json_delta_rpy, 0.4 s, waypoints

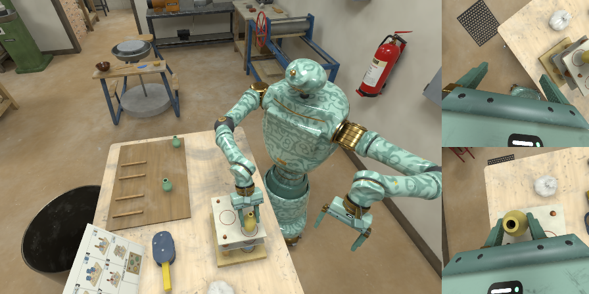R 602 134 1017, 25 44 -86, 86 -51 -1, 47. L 477 382 1082, 35 2 -94, 9 -100 1, 110. Base. Camera 950 353 1828, -49 -50 -72, -70 71 -3

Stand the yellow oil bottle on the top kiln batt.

{"right": {"position": {"x": -1.4, "y": -1.4, "z": -6.0}, "rotation": {"roll": 0.7, "pitch": -0.7, "yaw": 0.0}, "grip": 0.37}, "left": {"position": {"x": -0.7, "y": -0.3, "z": -0.2}, "rotation": {"roll": 0.1, "pitch": 0.1, "yaw": 0.0}}, "base": {"forward": 0.2, "left": 0.1, "turn_left": 0.0}}
